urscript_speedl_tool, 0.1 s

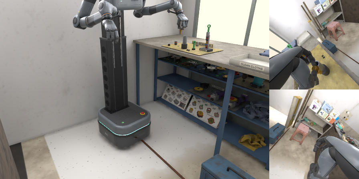R -131 225 1225, 0 100 1, 31 1 -95, 22, tips 17 19 107, 26 73 109, 6 44 75, -13 40 66. L 403 231 1808, 0 100 -1, -47 1 88, 4, tips 16 -30 107, 25 -57 109, 6 -44 63, -14 -42 57. Base. Camera 1242, -1 40 92, 100 2 0

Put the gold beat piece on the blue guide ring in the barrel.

speedl(in_tool([0.000, 0.000, 0.000, 0.00, 0.00, 0.00]), a=5) # right
rq_move(195) # right
set_thumb([0.000, 0.000, 0.000]) # right
set_index([0.000, 0.000, 0.000]) # right
set_middle([0.000, 0.000, 0.000]) # right
set_ring([0.000, 0.000, 0.000]) # right
speedl(in_tool([-0.031, -0.141, -0.011, 0.00, 0.00, 0.00]), a=5) # left
rq_move(255) # left
set_thumb([0.000, 0.000, 0.000]) # left
set_index([0.000, 0.000, 0.000]) # left
set_middle([0.000, 0.000, 0.000]) # left
set_ring([0.000, 0.000, 0.000]) # left
set_base([0.000, 0.000, 0.00])
